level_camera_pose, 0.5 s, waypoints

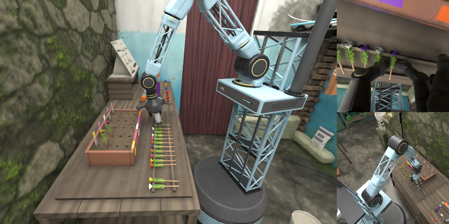R -36 517 877, 21 98 7, -23 -2 97, 11, tips 0 -19 175, 30 117 163, 0 15 178, -30 116 164. Camera 553, 2 44 90, 100 -4 0
R491629469521598507477498597011t500500500i500500500m500500500r500500500

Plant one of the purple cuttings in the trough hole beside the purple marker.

R484612467488599502477496597006t500502500i500502498m500498499r500503497
